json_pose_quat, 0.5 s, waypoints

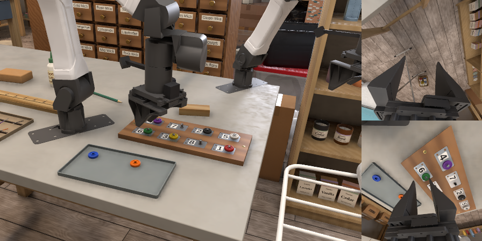R 198 -176 50, -1 -2 -100, -21 98 -1, 34. L 398 296 117, -4 3 -100, 8 100 3, 75. Camera 782 -509 388, -71 54 -45, 59 81 4
{"right": {"position": [0.198, -0.176, 0.050], "rotation": [0.008, 0.107, -0.994, 0.007], "gripper": 0.034}, "left": {"position": [0.398, 0.296, 0.117], "rotation": [0.019, -0.038, -0.999, -0.016], "gripper": 0.075}}

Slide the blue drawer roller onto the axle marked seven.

{"right": {"position": [0.208, -0.269, 0.054], "rotation": [-0.003, 0.180, -0.984, 0.005]}, "left": {"position": [0.398, 0.295, 0.117]}}
